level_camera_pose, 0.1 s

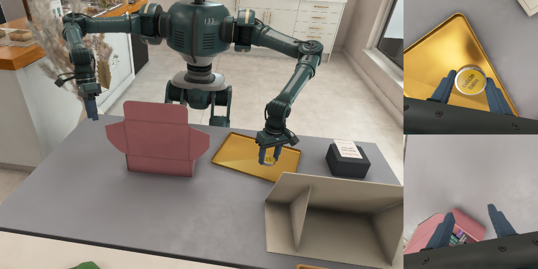R -383 537 899, 12 94 -31, -56 33 76, 60. L 267 652 817, 0 100 0, -93 0 -36, 52. Base. Camera 720, 2 56 83, 100 -3 0
R404634475512594469444533576060 L567663454500600500407500464052 B500500500

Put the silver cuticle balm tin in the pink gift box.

L556658456500600501405500470050
